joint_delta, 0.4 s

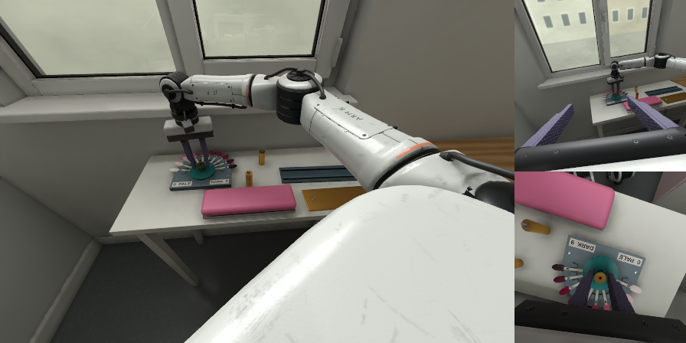R joints 92 21 -97 55 -85 86 -120, 608 -184 54, 0 1 -100, 44 90 1, 35. L joints 26 53 47 143 -70 94 17, 327 237 367, 70 -64 -32, -67 -74 2, 128. Torso joints 274. Base. Head -40 45. Camera 133 -52 465, 55 -45 -71, -64 -77 0

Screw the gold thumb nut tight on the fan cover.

R496495508495491508182500 B500500500 E501500
